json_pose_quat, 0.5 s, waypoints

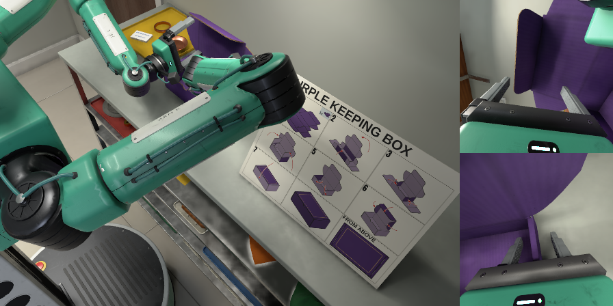R 647 -57 26, 58 1 -82, 1 -100 0, 60. L 624 89 179, 99 3 17, 17 1 -99, 110. Base. Camera 87 -659 802, 42 46 -78, 74 -67 0
{"right": {"position": [0.647, -0.057, 0.026], "rotation": [0.003, -0.953, -0.006, -0.303], "gripper": 0.060}, "left": {"position": [0.624, 0.089, 0.179], "rotation": [0.551, -0.463, 0.450, -0.529], "gripper": 0.110}, "base": [0.000, 0.000, 0.000]}

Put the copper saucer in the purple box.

{"right": {"position": [0.643, -0.057, 0.038], "rotation": [0.004, -0.954, -0.005, -0.301]}, "left": {"position": [0.597, 0.144, 0.209], "rotation": [0.348, -0.614, 0.581, -0.405]}}
